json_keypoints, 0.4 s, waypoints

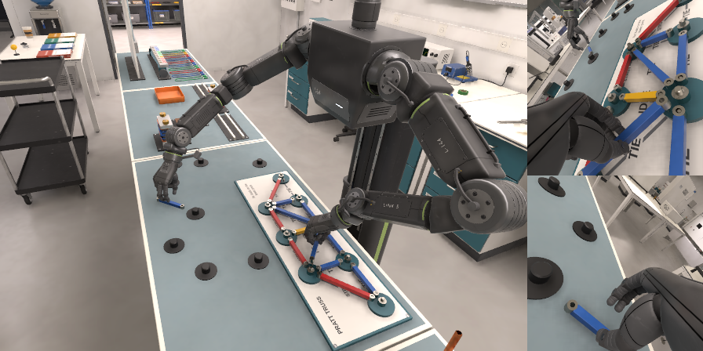R 576 -198 44, 0 0 -100, 71 70 0, 30, tips 13 18 104, 20 60 106, 5 61 105, -9 34 56, -18 33 51. L 212 174 52, -1 0 -100, -72 69 0, 7, tips 13 -32 105, 19 -52 107, 3 -51 106, -8 -34 56, -18 -33 50. Base. Camera 639 757 737, -33 -77 -55, -93 37 3
{"right": {"points": [576.3, -198.4, 163.9, 558.5, -215.6, 43.8, 594.1, -180.6, 43.9], "thumb": [12.7, 18.1, 104.2], "index": [19.5, 60.5, 105.6], "middle": [5.0, 60.8, 105.2], "ring": [-8.5, 33.9, 55.9], "little": [-18.0, 32.9, 50.5]}, "left": {"points": [213.3, 174.9, 171.6, 202.9, 183.6, 51.6, 222.1, 165.2, 51.6], "thumb": [13.3, -32.3, 105.2], "index": [18.8, -51.9, 106.9], "middle": [2.7, -51.0, 106.3], "ring": [-8.2, -33.6, 55.6], "little": [-18.0, -33.1, 50.4]}, "base": [0.0, 0.0, 0.000]}

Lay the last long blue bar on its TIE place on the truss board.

{"right": {"points": [576.8, -199.8, 138.6, 558.8, -216.9, 18.6, 594.3, -181.2, 18.7], "thumb": [12.8, 18.0, 104.2], "index": [19.4, 61.0, 105.4], "middle": [5.0, 61.8, 105.1], "ring": [-8.6, 33.1, 55.3], "little": [-18.0, 32.9, 50.1]}, "left": {"points": [207.7, 178.5, 168.8, 205.3, 180.8, 48.5, 220.1, 167.5, 49.6], "thumb": [12.6, -52.3, 97.3], "index": [18.0, -42.4, 104.0], "middle": [3.5, -41.9, 102.4], "ring": [-8.2, -33.7, 56.1], "little": [-18.0, -32.5, 50.1]}, "base": [0.5, 0.0, -0.001]}
